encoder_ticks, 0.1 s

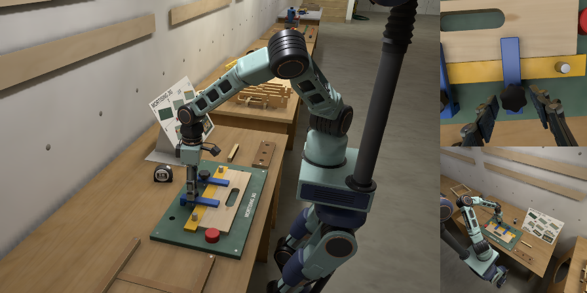R joints -65 45 -55 114 51 49 150, 445 172 925, 1 1 -100, -20 98 0, 54. Torso joints 401. Base. Camera 92 1099 1615, 24 -85 -47, -96 -28 2
1305,2559,1421,3341,2624,2601,3757,54,401,0,0,2048

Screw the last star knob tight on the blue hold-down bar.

1322,2546,1446,3336,2595,2592,3660,54,401,0,0,2048
